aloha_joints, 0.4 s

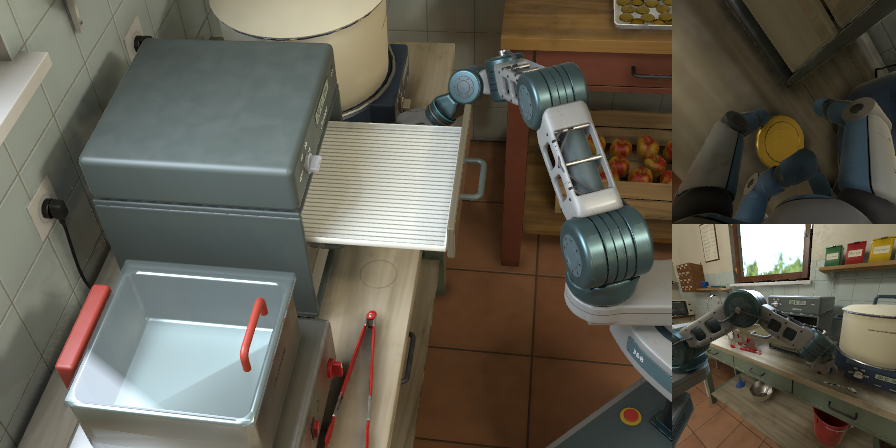R joints 39 71 54 73 -50 30 48, 229 -653 22, 57 -36 -74, -55 -84 -1, 67, tips 0 -40 165, 62 0 157, 0 46 162, 24 0 99. Torso joints 566. Camera 1002 530 1326, -33 -61 -72, -82 56 -10
[0.684, 1.246, 0.944, 1.273, -0.873, 0.527, 0.835, 0.42, 0.000, -0.040, 0.165, 0.062, 0.000, 0.157, 0.000, 0.046, 0.162, 0.024, 0.000, 0.099, 0.566]

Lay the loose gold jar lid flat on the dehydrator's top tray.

[0.742, 1.248, 0.908, 1.279, -0.958, 0.557, 0.882, 0.27, 0.000, -0.030, 0.163, 0.062, 0.000, 0.157, -0.001, 0.036, 0.160, 0.023, 0.000, 0.099, 0.566]
